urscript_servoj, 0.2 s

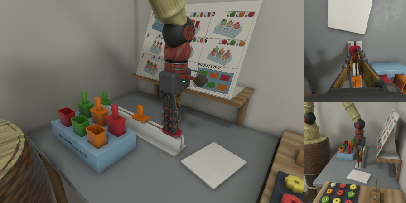R joints 23 14 40 92 0 34 -107, 517 -207 85, 0 0 -100, -99 10 0, 12. Torso joints 244. Camera 74 -431 394, 75 51 -42, 57 -82 1
servoj([0.4031, 0.2495, 0.7053, 1.6000, -0.0002, 0.5850, -1.8700])
rq_move(232)
set_torso([0.244])

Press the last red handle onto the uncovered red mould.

servoj([0.4028, 0.2108, 0.6834, 1.6151, -0.0002, 0.6304, -1.8696])
rq_move(242)
